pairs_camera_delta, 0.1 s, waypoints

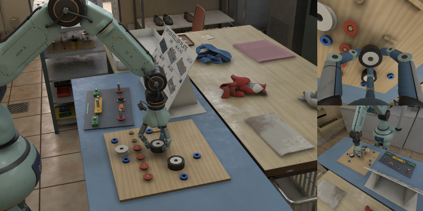R -2 134 1406, 4 88 47, 99 -11 12, 51, tips 0 -33 146, 30 18 146, -28 17 146. Base. Camera 1685, -4 -88 -47

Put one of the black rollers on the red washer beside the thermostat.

position x=-20 y=-55 z=+29 rotation rx=+0.3 ry=+0.4 rz=+0.3 grip=-15 thumb thumb_x=+0 thumb_y=+17 thumb_z=-6 index index_x=-21 index_y=-12 index_z=-8 middle middle_x=+21 middle_y=-14 middle_z=-9 | base forward=+0 left=+0 turn_left=+0.0
